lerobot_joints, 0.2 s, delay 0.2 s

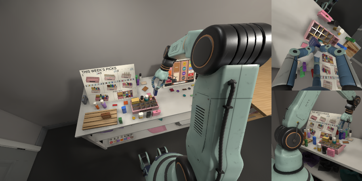R joints 15 22 94 15 68 -114, 446 -70 187, -15 25 -96, -1 97 25, 19, tips 0 -15 146, 15 9 145, -17 10 148. Torso joints 249. Base. Camera 49 191 693, 62 -16 -77, -25 -97 0
{"j1.pos": 15.2, "j2.pos": 22.3, "j3.pos": 93.8, "j4.pos": 15.2, "j5.pos": 68.2, "j6.pos": -114.1, "grip.pos": 14, "thumb_x.pos": 0.0, "thumb_y.pos": -15.1, "thumb_z.pos": 146.3, "index_x.pos": 15.1, "index_y.pos": 9.4, "index_z.pos": 145.4, "middle_x.pos": -17.4, "middle_y.pos": 10.1, "middle_z.pos": 147.6, "t1.pos": 249.3, "forward.pos": 0.0, "left.pos": 0.0, "turn_left.pos": 0.0}

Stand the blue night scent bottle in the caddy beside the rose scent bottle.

{"j1.pos": 15.8, "j2.pos": 23.4, "j3.pos": 98.5, "j4.pos": 17.6, "j5.pos": 59.9, "j6.pos": -120.3, "grip.pos": 3, "thumb_x.pos": -1.0, "thumb_y.pos": -8.0, "thumb_z.pos": 143.3, "index_x.pos": 7.7, "index_y.pos": 5.7, "index_z.pos": 141.9, "middle_x.pos": -2.7, "middle_y.pos": 1.7, "middle_z.pos": 139.7, "t1.pos": 249.3, "forward.pos": 0.0, "left.pos": 0.0, "turn_left.pos": 0.0}
